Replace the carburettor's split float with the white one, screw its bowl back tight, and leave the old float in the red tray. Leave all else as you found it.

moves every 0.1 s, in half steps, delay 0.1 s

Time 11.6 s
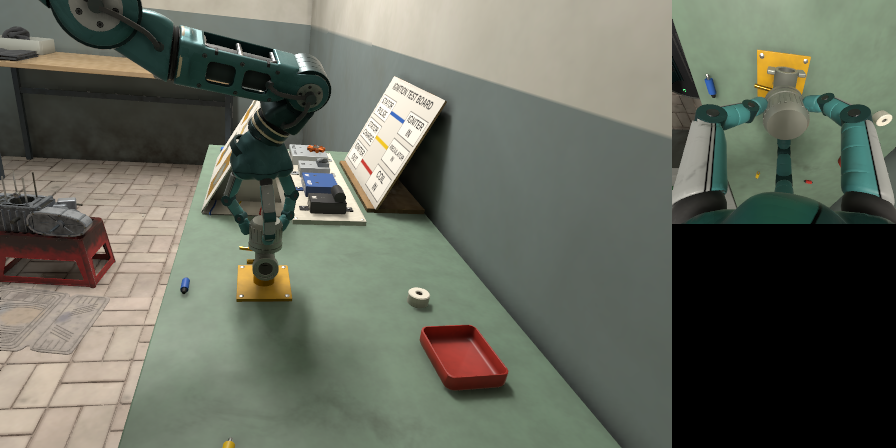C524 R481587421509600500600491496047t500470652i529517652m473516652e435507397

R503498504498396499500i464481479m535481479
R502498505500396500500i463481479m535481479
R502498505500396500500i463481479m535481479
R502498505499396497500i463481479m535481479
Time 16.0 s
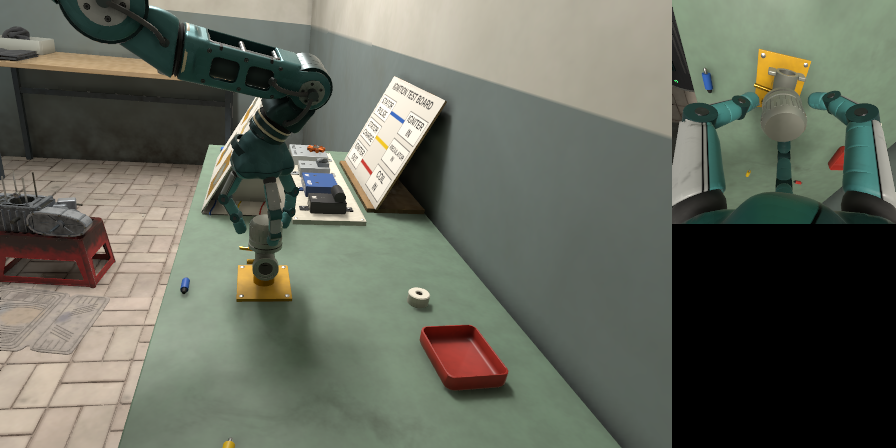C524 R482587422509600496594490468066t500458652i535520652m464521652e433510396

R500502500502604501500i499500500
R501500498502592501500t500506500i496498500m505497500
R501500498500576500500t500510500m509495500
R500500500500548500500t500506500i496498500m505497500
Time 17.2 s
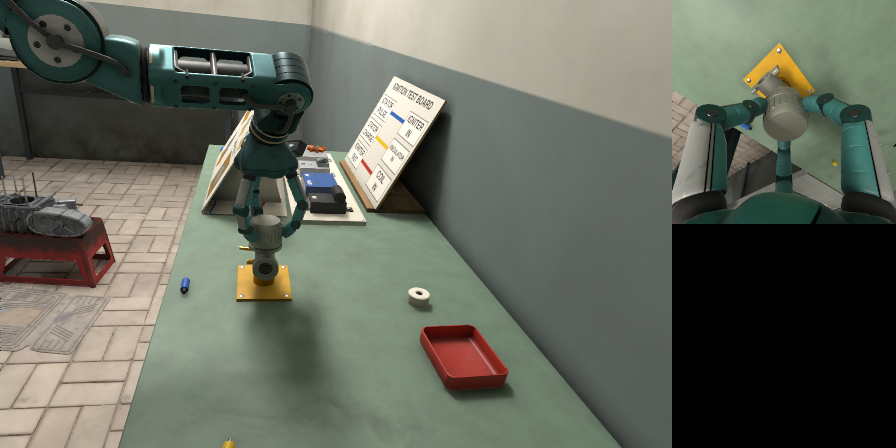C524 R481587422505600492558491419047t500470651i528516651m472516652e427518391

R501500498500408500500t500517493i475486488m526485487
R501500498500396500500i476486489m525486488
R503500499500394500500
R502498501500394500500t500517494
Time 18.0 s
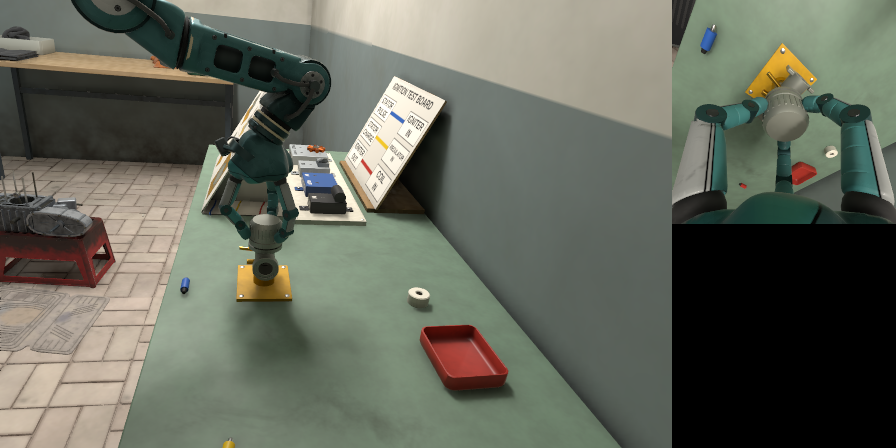C524 R481587421508600504589491546047t500470651i528516651m472516652e436505401

R503500504501392498500
R504500505501394498500t500516494i478488491m523487490
R503500506499394497500
R502500505499392497500
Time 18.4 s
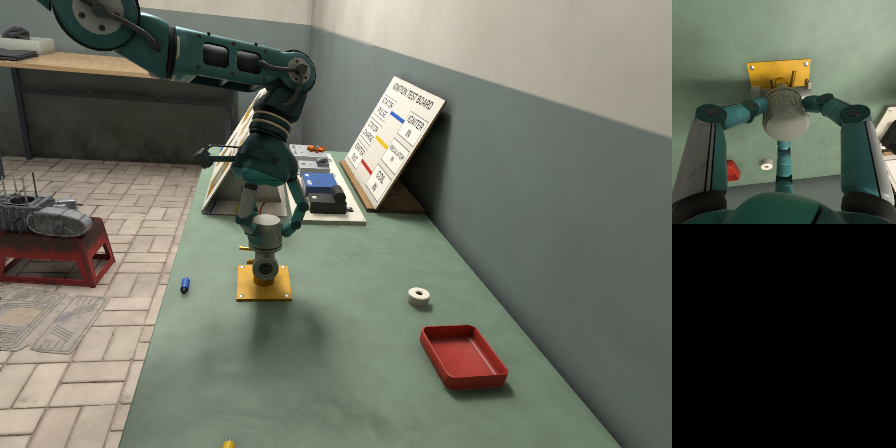C524 R482587421502600509520491598047t500470651i528516652m472516652e428513402

R502500505501392498500m522488490
R501500507501392498500i479488491m522488490
R501500507501392498500
R499500506501394498500
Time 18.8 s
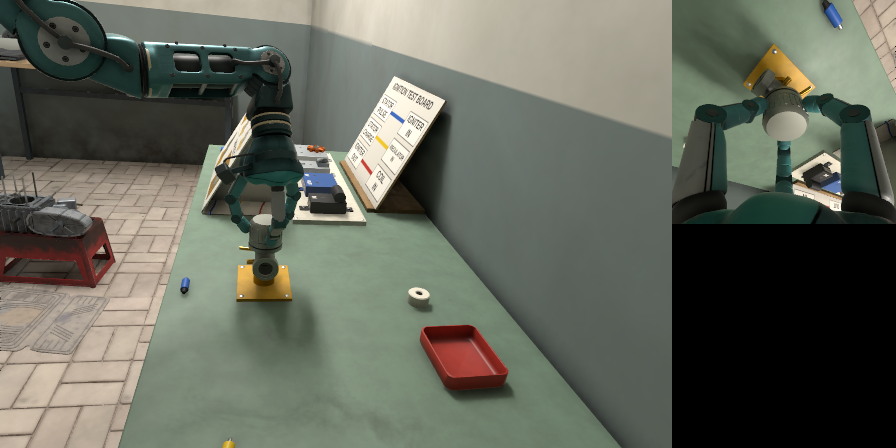C524 R482587421495600508452491587047t500470651i528516652m472516652e420520399

R498500508501394498500
R496500507501392498500
R496500507503394499500t500514495i481489492m520489492
R497500505503406499500t500506498i491495497m509495497
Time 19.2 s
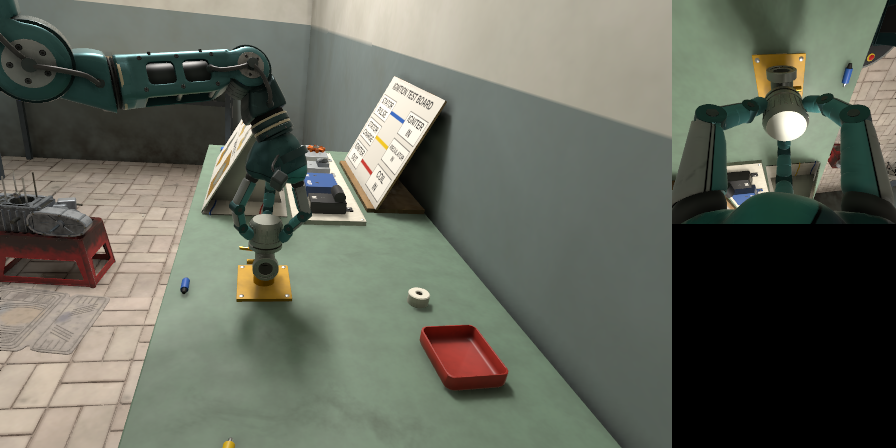C524 R482587421491600501402490518047t500470651i528516652m472516652e412527393

R495500504503424499500t500499500i500500501m500500501
R495500504503452499500t500499500i501500500m499501500
Rt500499500i501501500m499501500
Rt500499499i501501499m498501499
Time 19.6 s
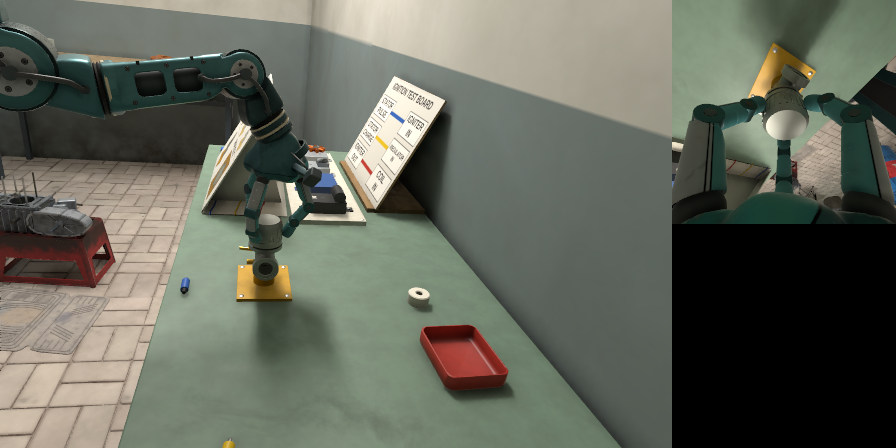C524 R482587422491600498402491480052t500467652i531518652m471517652e410528390

R500500500t500497500i502501500m497502500
R500500500500500500500t500493500i505503500m495503500
Rt500492501i505503500m495503501
R500500500500512500500t500495501i503502500
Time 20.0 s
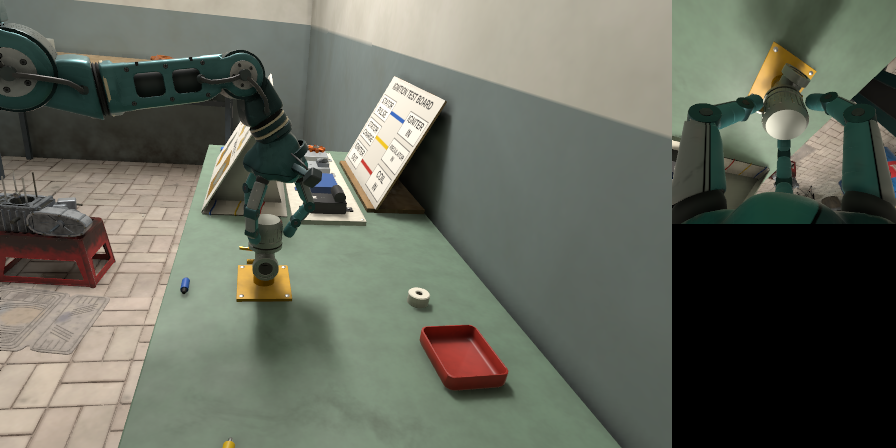C524 R482587422491600498402491480063t500460652i535520652m466519652e410528390

R501500498500538500500
R501500498500564500500
R499500502500586500500
R499500502500600500500
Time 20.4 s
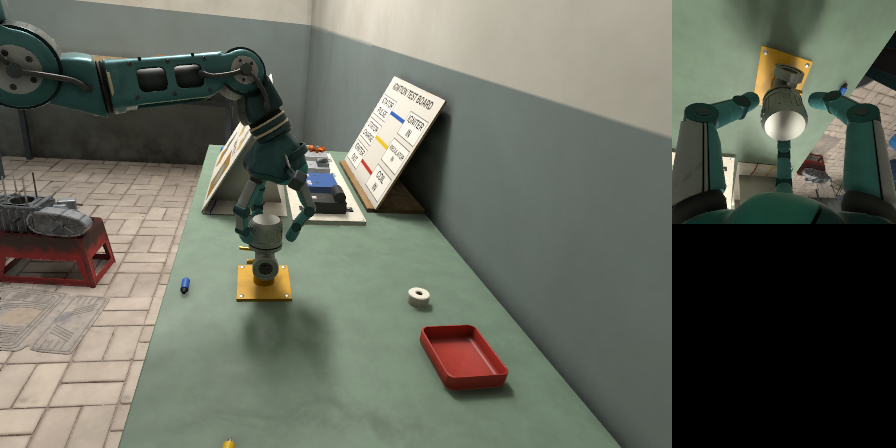C524 R482587421491600503403490524066t500459653i536521652m465520653e412527393

R500500500500604500500
R500498500500604500500
R500500500499606502500
R500500500499606502500
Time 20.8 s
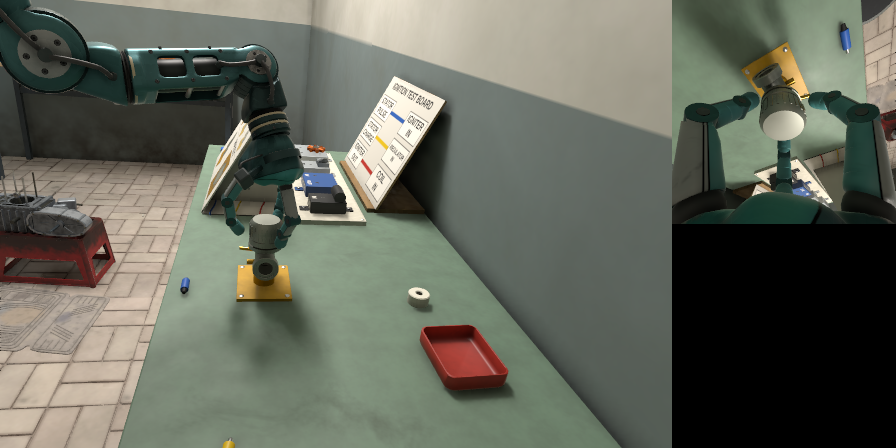C524 R481587422495600508441490580066t500459653i536521652m465520653e416523397

R500500500498604499500
R500500500498604499500
R500498500499606502500
R500498500501606503500
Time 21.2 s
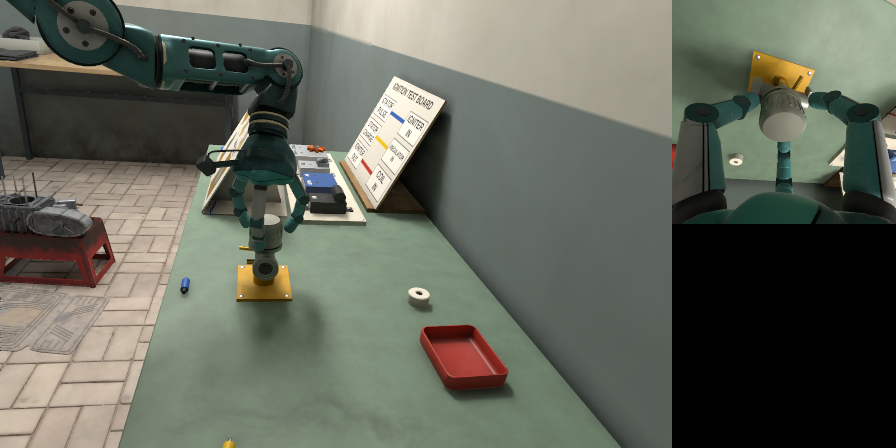C524 R481587422502600509516491598066t500459653i536521652m465520653e425515402

R500500500500604500500
R500500500500604500500
R500498500500606500500
R500498500502606501500
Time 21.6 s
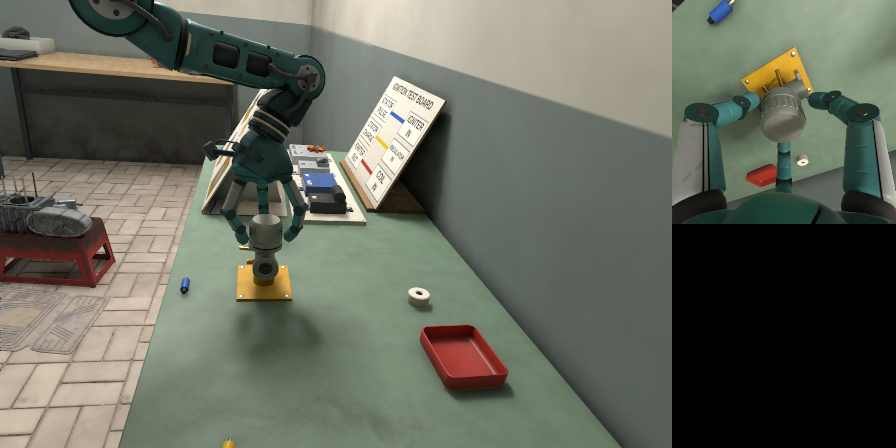C524 R481587422509600504586491549066t500459653i536521652m465520653e436505402

R500500500502604501500
R503500499500604500500
R503500499500606500500
R500500500500606500500
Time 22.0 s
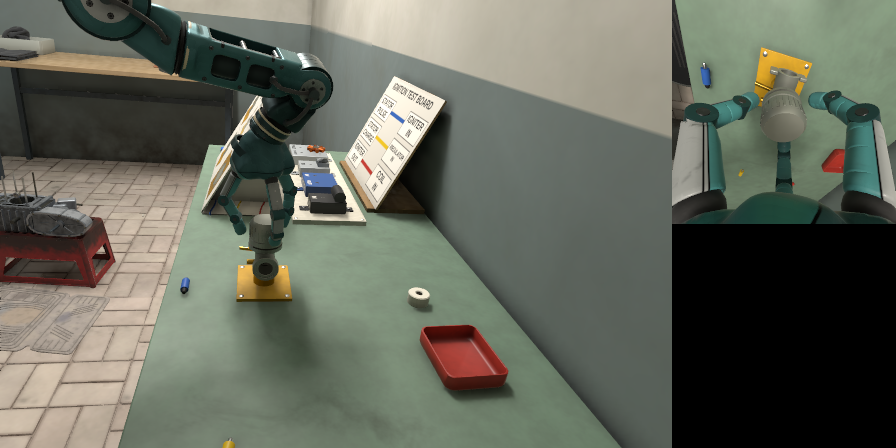C524 R482587422509600497598491483066t500459653i536521652m465520653e436507398

R500500500501604498500
R500502500501598498500t500505500i496498500m505497500
R498502499502580501500i491495500
R500500500502556501500t500505500i496498500
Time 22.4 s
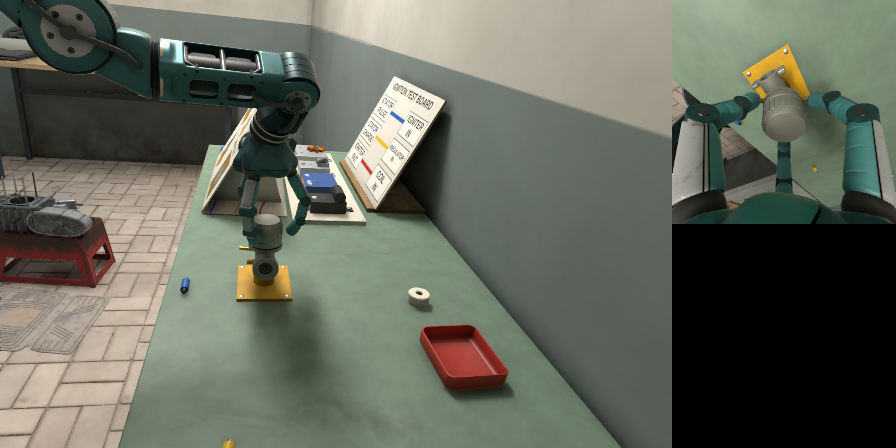C524 R482587422505600492560490421062t500461653i534520652m467519653e428516392

R500500500501526498500t500505500i496498500m505497500
Rt500505500i500500501
R500500500500500500500t500506498i492495497m508495497
Rt500514495i480488492m520489492
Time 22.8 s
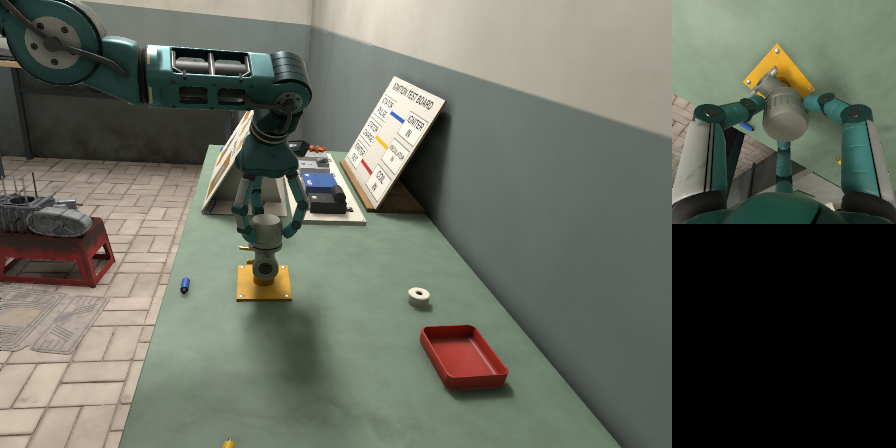C524 R481587422504600492545491411051t500468652i530517653m470517653e425519390

Rt500514494i478487490m522487490
R500500500500488500500t500515494i477487490m523487489
R500500500500462500500i477487489m524486489
R500498500500436500500t500516494i475486489m524486489
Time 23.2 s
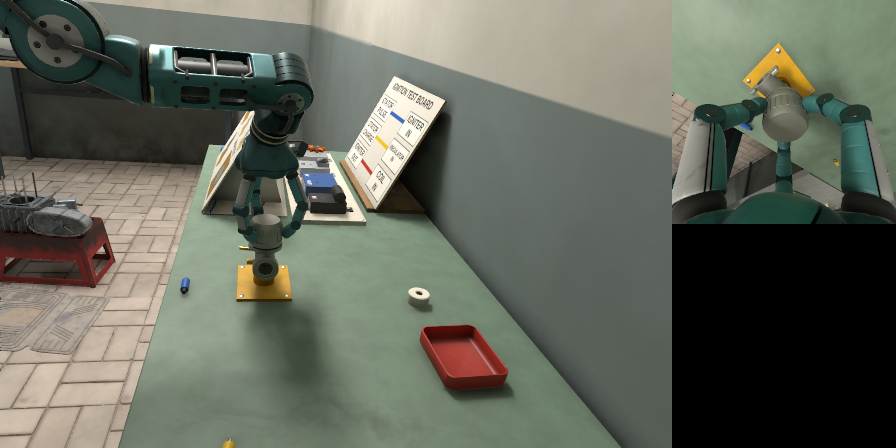C524 R481587422505600492556491417048t500470651i528516652m472516652e427518391

R500498500500412500500i475486488m525485488
R500498500500400500500
R500498500500396500500
R502498501500394500500
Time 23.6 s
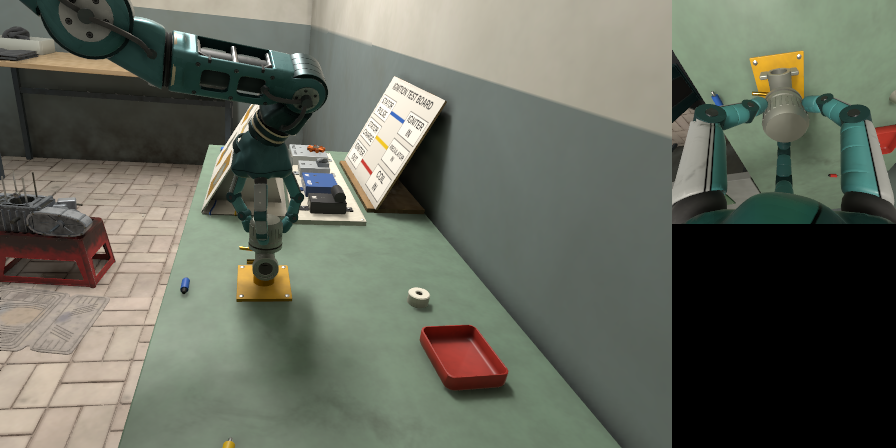C524 R481587421509600498596491473047t500469651i528516652m472516652e434510396

R502498501500394500500
R502498501498392499500
R503498502498394499500
R503498502500394500500
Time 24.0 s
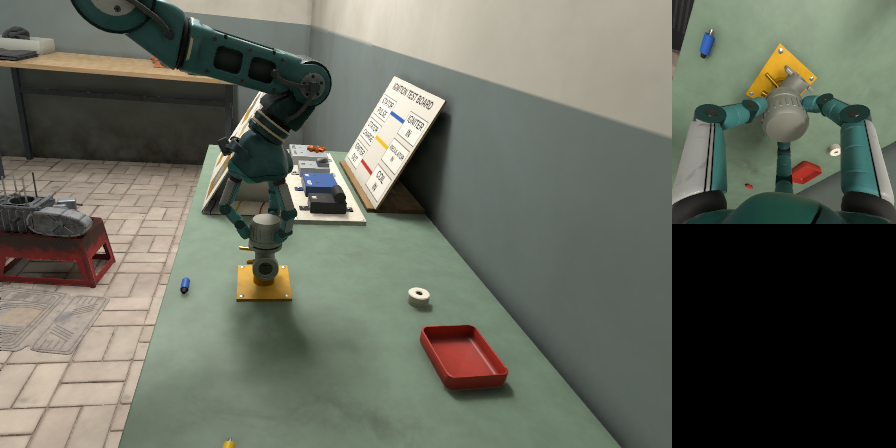C524 R481587421508600504586491550047t500469651i528516652m472516652e436505402

R503498504501394498500
R503498504501394498500
R503498504499394497500
R502498505499394497500
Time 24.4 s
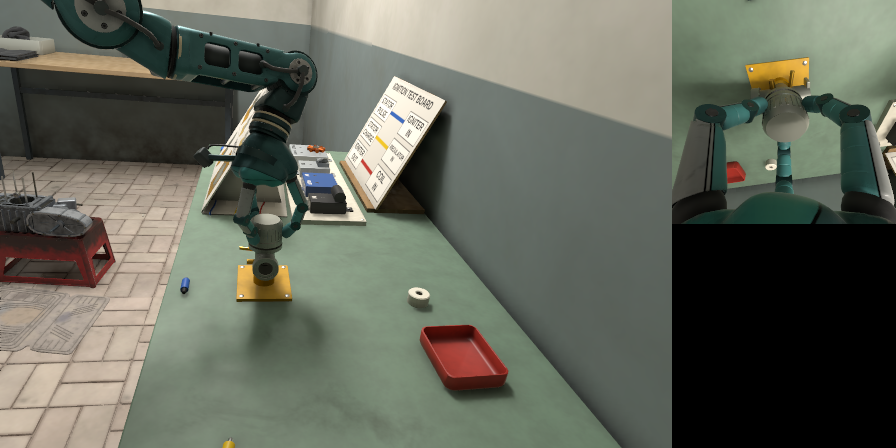C524 R482587421502600509535491593047t500469651i528516652m472516652e431510402

R502498505501394498500
R502500505501392498500
R501498507501392498500
R499498506501394498500
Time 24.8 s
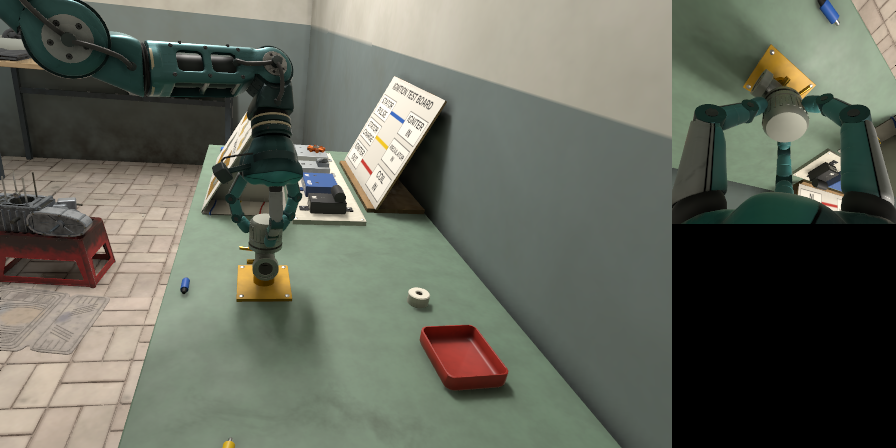C524 R482587421495600508449491586047t500469651i528516652m472516652e419521399

R499500506501394498500
R499498506503394499500
R497498505503392499500
R497500505503400499500t500509497i486492495m514492495
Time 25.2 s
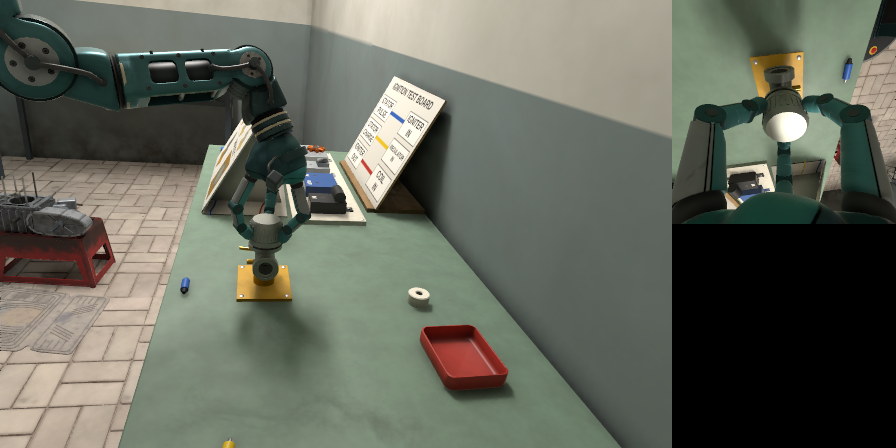C524 R482587421490600502403490523047t500469651i528516652m472516652e412527393

R497498505503418499500t500501500i499499500m501499500
R497498505503444499500t500499500i501500500m499500500
R496500503503474499500t500499500i501500500m499501500
Rt500498500i501501500m498501500
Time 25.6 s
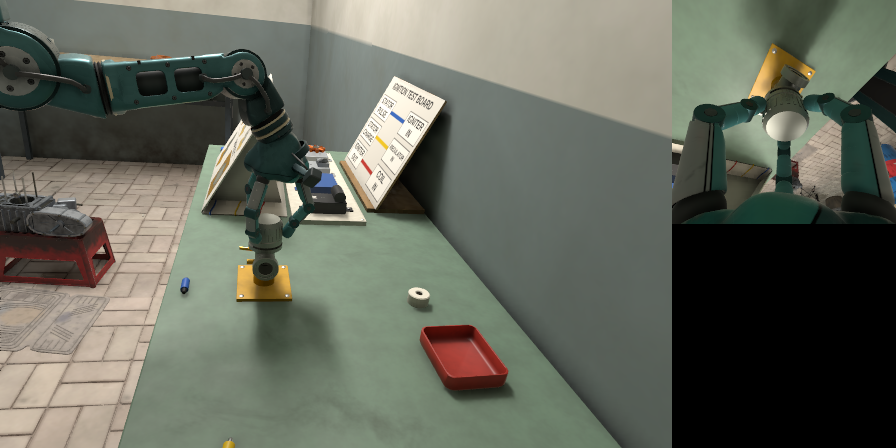C524 R482587421491600498402491480052t500467652i531518652m471517652e410528390

Rt500498500m498501500
R500500500t500494500i505503500m495503500
Rt500492500i506503500m495503500
R500500500500504500500t500495500i504502500
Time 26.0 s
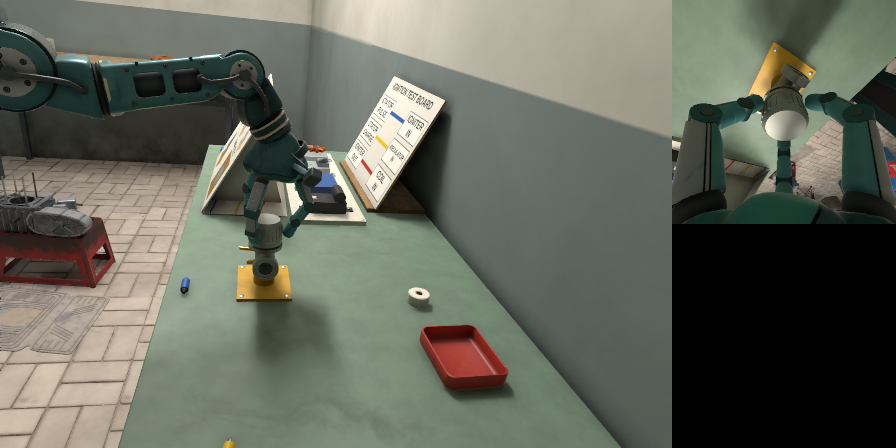C524 R482587421491600499402491480059t500463652i533519653m468519652e410528390

R500500500500526500500
R499500502500552500500t500500501
R499500502500578500500
R500500500500596500500
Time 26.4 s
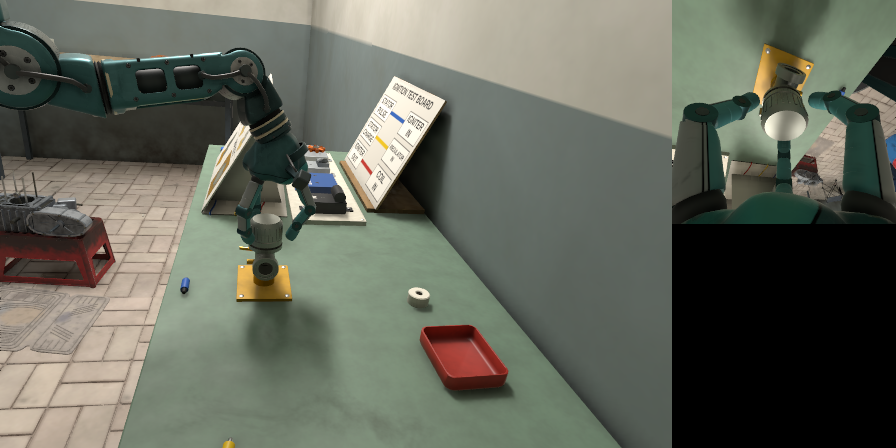C524 R482587422491600501401491507066t500459652i536521652m465520652e410528391

R501500498500606500500
R500500500500608500500
R500498500497606501500
R500498500497604501500
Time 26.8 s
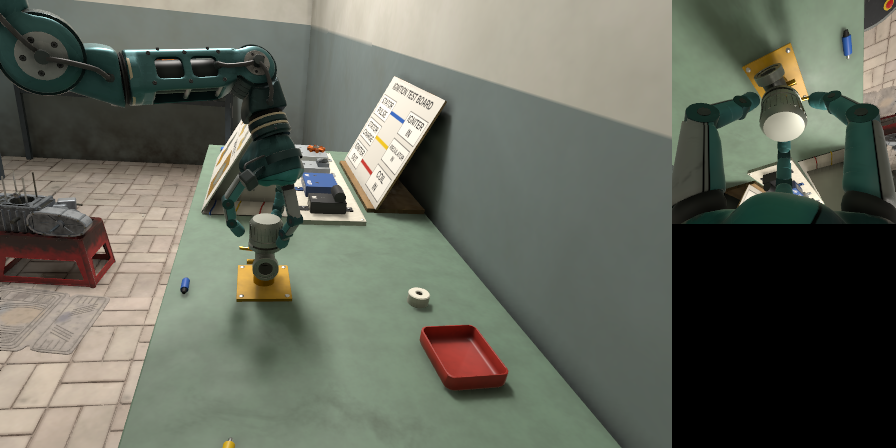C524 R481587421494600508435490575066t500459653i536521652m465520652e415524396

R500500500500604500500
R499500502500604500500
R500500500500606500500
R500500500500606500500
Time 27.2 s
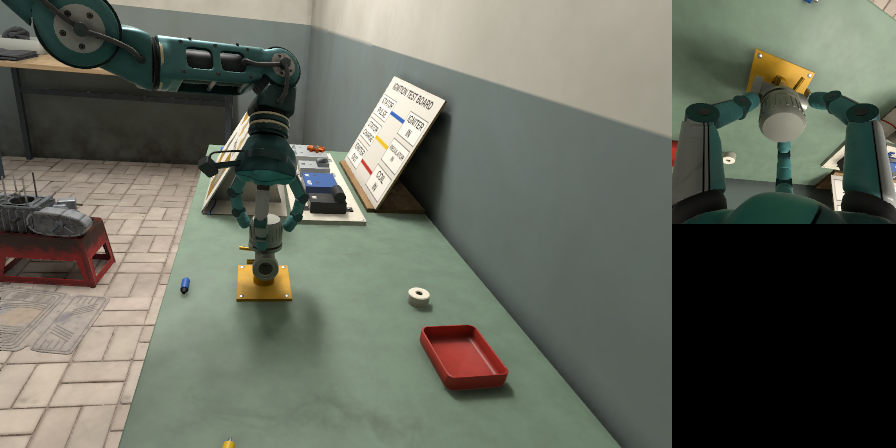C524 R481587422502600509508491599066t500459653i536521652m465520652e424516401

R500500500499604502500
R500498500501604503500
R500498500502606501500
R501498498500606500500
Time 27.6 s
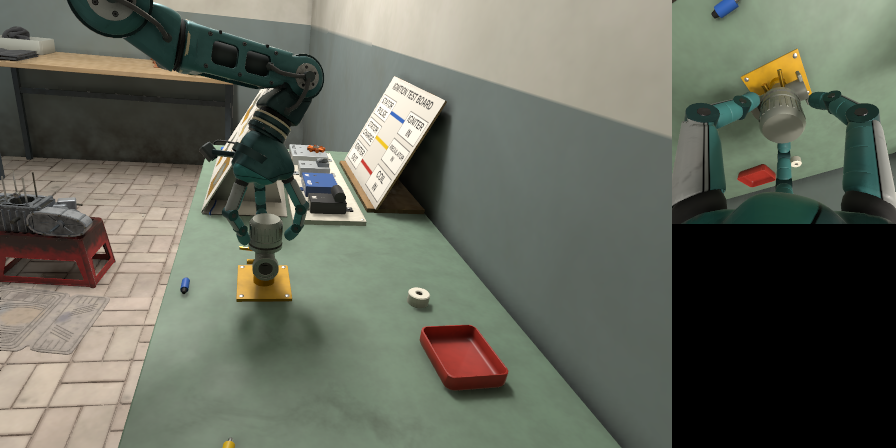C524 R481587422508600505582491556066t500459653i536521652m465520652e435505402

R500498500500604500500
R502500501500606500500
R500502500500606500500
R500500500502604501500
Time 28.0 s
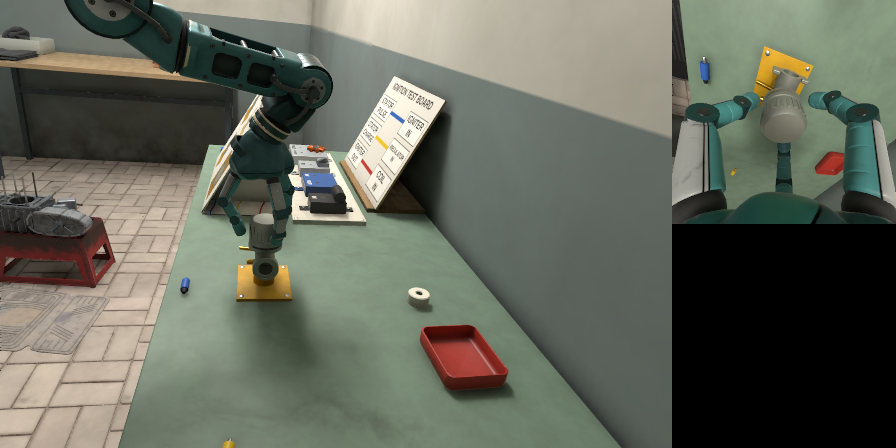C524 R482587422509600497598490481066t500459653i536521652m465520652e435508397

R501500498503604499500
R500500500501602498500t500503500i498499500m502499500
R498502499500588500500t500506500i496497500m504498500
R500500500500568500500
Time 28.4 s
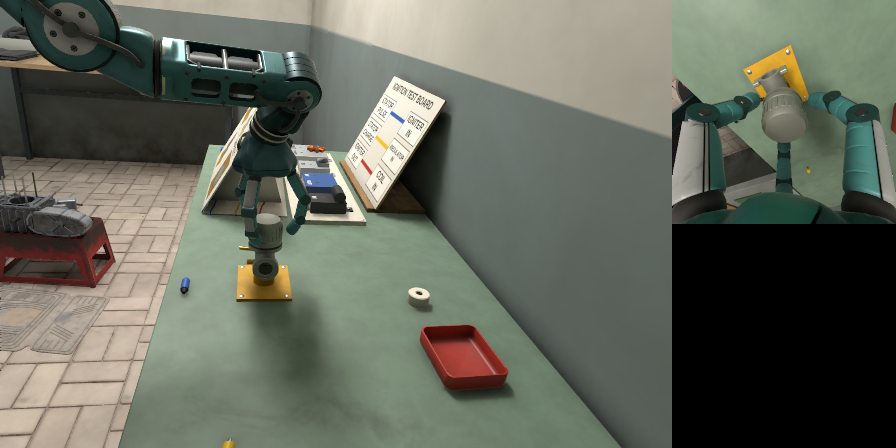C524 R482587422506600493565491425064t500460653i535520653m465520652e429515392

R500500500500538500500t500506500i496497500m504498500
R500502500500512500500t500505500i496497500m504498500
Ri496497500m504498500
R500500500t500503499i497498499
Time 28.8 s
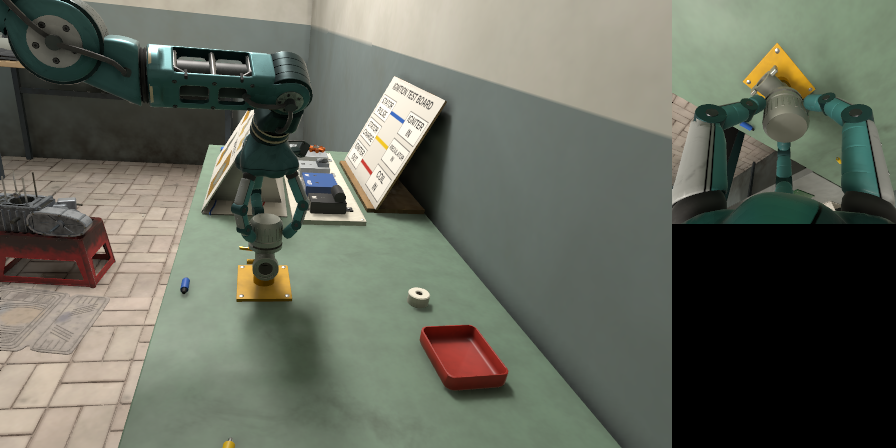C524 R482587422504600491545491411052t500467653i530517653m470518652e425519390

R500500500500496500500t500510497i488493496m512493496
R500500500500474500500t500517493i480489491m520488491
R500500500500446500500i479488491m520488491
R500500500500420500500t500515494i481489492m518489492
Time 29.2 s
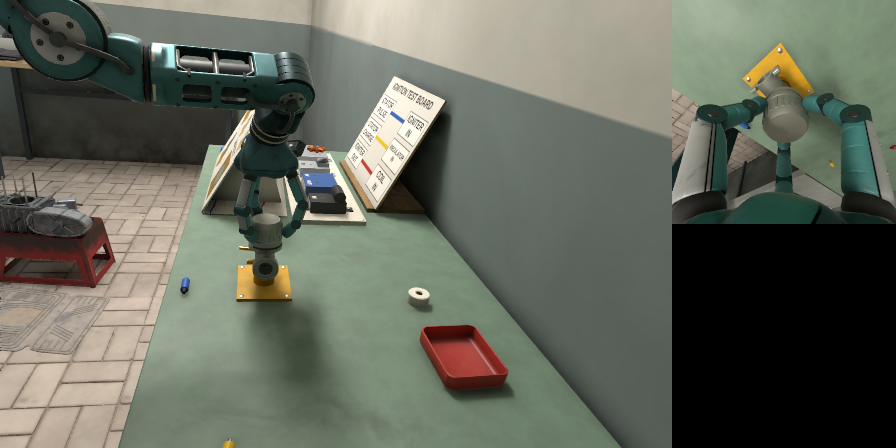C524 R481587422505600492562491422048t500470652i529517652m471517652e428517391

R501498498500402500500t500514495m518490493
R501498498500396500500t500515495i481489492m519489492
R503498499500394500500i480488492m520489492
R502498501500394500500
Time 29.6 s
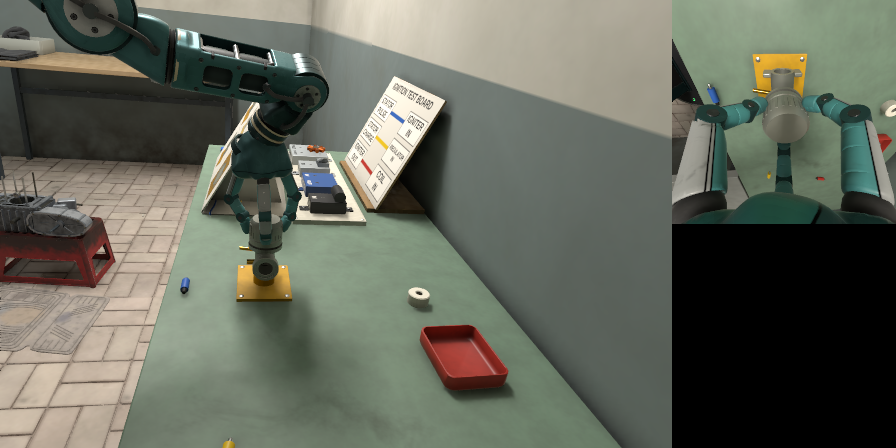C524 R481587421509600497596491475048t500469652i529516652m471517652e433511395

R502498501500394500500
R503498502500394500500
R503498502498392499500i481489492m518489492
R503498502499392497500
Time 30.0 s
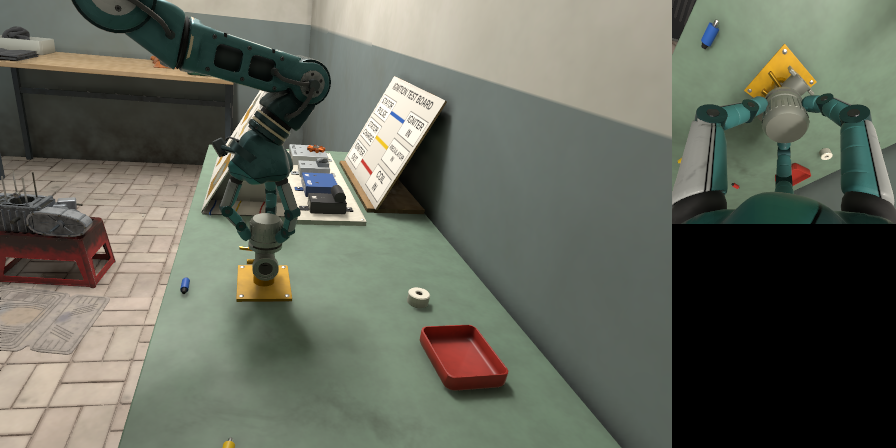C524 R481587421507600505585491551048t500469652i528516652m471516652e436505401

R503498504501394498500t500514495i482490493m518490493
R503498504500394500500
R504498505499394497500
R502498505499392497500
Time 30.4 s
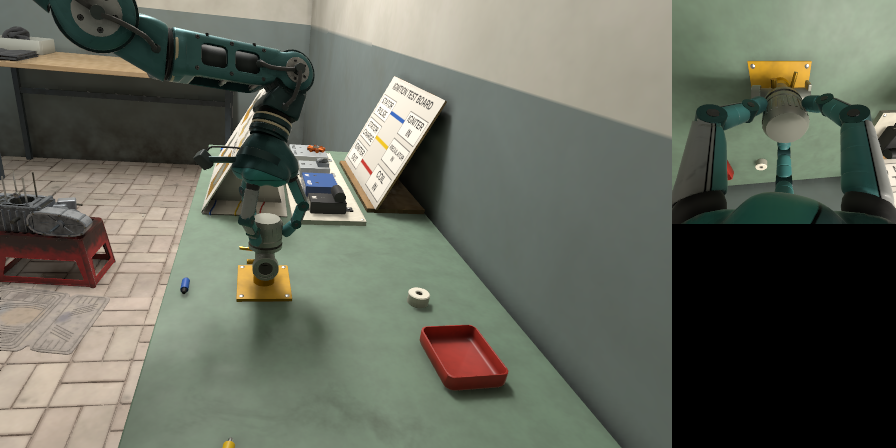C524 R482587421501600509524491597048t500469652i529516652m472516652e430511402

R502498505501392498500
R501500507501392498500
R501498507501392498500
R499498506501394498500
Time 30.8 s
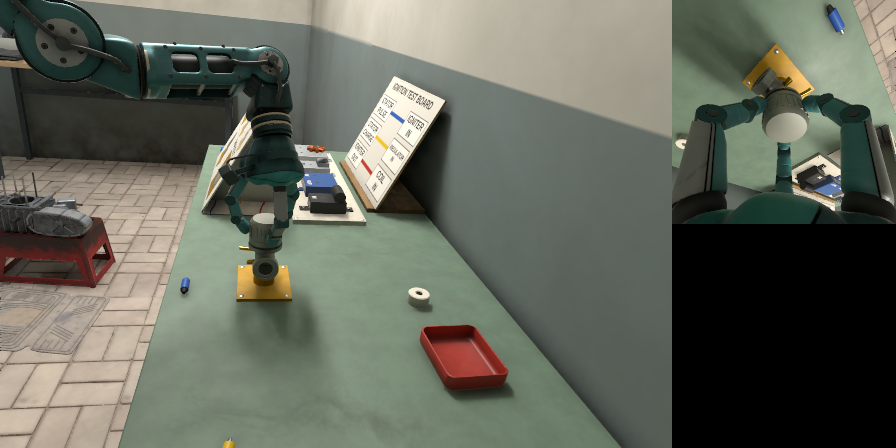C524 R482587421494600508447491584048t500469652i528516652m472516652e420520399

R499500506501394498500
R497500505503394499500
R497498505503396499500
R497498505503410499500
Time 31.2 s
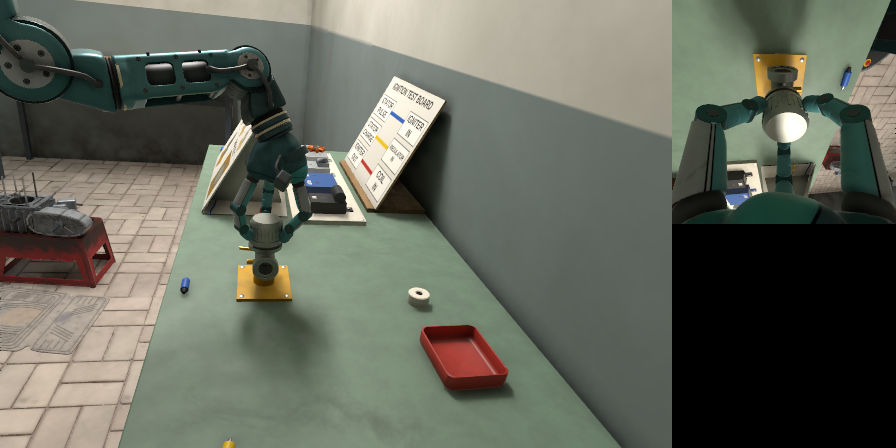C524 R482587421490600502403490522048t500469652i529516652m472516652e413526394

R497498505503432499500
R496496503503462499500
R496494503
R496494503
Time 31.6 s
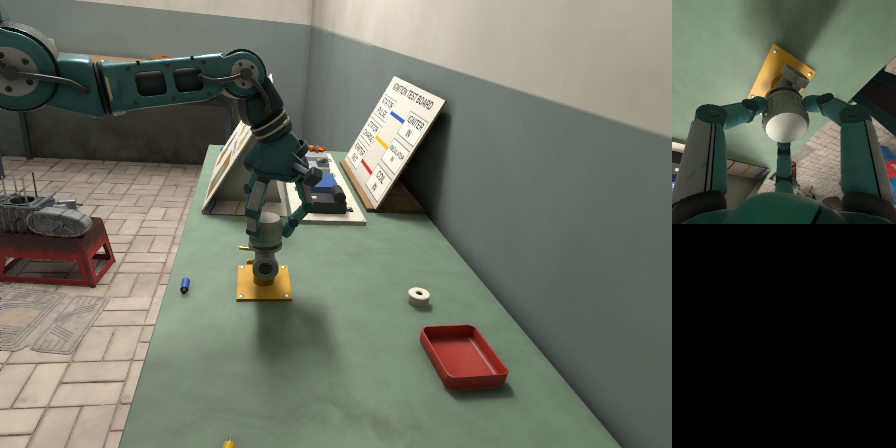C524 R482586421491600498402491480048t500469652i529517652m472516652e410528391

R500496500
hold
hold
R500470500
